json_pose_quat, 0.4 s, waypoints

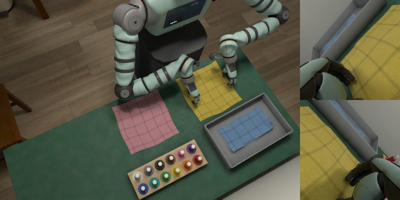R 368 -56 24, 0 1 -100, 100 3 0, 36, tips 13 15 105, 18 63 105, 3 63 105. L 364 149 24, 0 0 -100, -100 -3 0, 36, tips 12 -16 104, 18 -63 105, 3 -64 105. Base. Camera 684 -459 1152, -32 17 -93, 44 90 1
{"right": {"position": [0.368, -0.056, 0.024], "rotation": [0.000, -0.697, -0.717, -0.004], "gripper": 0.036, "thumb": [0.013, 0.015, 0.105], "index": [0.018, 0.063, 0.105], "middle": [0.003, 0.063, 0.105]}, "left": {"position": [0.364, 0.149, 0.024], "rotation": [0.002, -0.717, 0.697, -0.001], "gripper": 0.036, "thumb": [0.012, -0.016, 0.104], "index": [0.018, -0.063, 0.105], "middle": [0.003, -0.064, 0.105]}, "base": [0.000, 0.000, 0.000]}

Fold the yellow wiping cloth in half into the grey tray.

{"right": {"position": [0.368, -0.057, 0.012], "rotation": [-0.001, -0.694, -0.720, 0.002], "middle": [0.003, 0.064, 0.105]}, "left": {"position": [0.363, 0.149, 0.012], "rotation": [0.001, -0.720, 0.694, 0.000], "gripper": 0.035, "thumb": [0.012, -0.015, 0.104]}, "base": [0.000, 0.001, 0.000]}
